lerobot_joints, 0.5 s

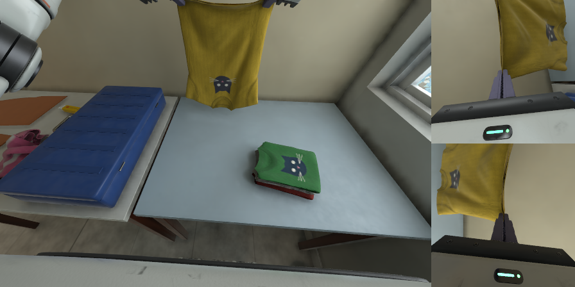R joints 112 22 -88 62 70 -57 -45, 767 -122 1259, 86 16 -49, 50 -6 86, 3. L joints 103 17 -63 35 82 -58 -92, 807 155 1257, 78 -39 -49, -50 7 -86, 3. Torso joints 348. Base. Head 3 50. Camera 148 4 1313, 64 3 -77, 5 -100 0
{"right_j1.pos": 112.4, "right_j2.pos": 22.1, "right_j3.pos": -88.3, "right_j4.pos": 61.8, "right_j5.pos": 70.4, "right_j6.pos": -56.6, "right_j7.pos": -44.5, "right_grip.pos": 2, "left_j1.pos": 103.1, "left_j2.pos": 16.8, "left_j3.pos": -62.7, "left_j4.pos": 34.7, "left_j5.pos": 81.6, "left_j6.pos": -57.8, "left_j7.pos": -91.7, "left_grip.pos": 2, "t1.pos": 348.3, "forward.pos": 0.0, "left.pos": 0.0, "turn_left.pos": 0.0, "pan.pos": 3.0, "tilt.pos": 49.9}

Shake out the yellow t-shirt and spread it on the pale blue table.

{"right_j1.pos": 111.8, "right_j2.pos": 21.8, "right_j3.pos": -88.3, "right_j4.pos": 60.9, "right_j5.pos": 70.2, "right_j6.pos": -55.9, "right_j7.pos": -45.0, "right_grip.pos": 0, "left_j1.pos": 102.9, "left_j2.pos": 15.9, "left_j3.pos": -62.5, "left_j4.pos": 33.1, "left_j5.pos": 81.6, "left_j6.pos": -56.8, "left_j7.pos": -92.9, "left_grip.pos": 0, "t1.pos": 348.3, "forward.pos": 0.0, "left.pos": 0.0, "turn_left.pos": 0.0, "pan.pos": 3.1, "tilt.pos": 49.8}
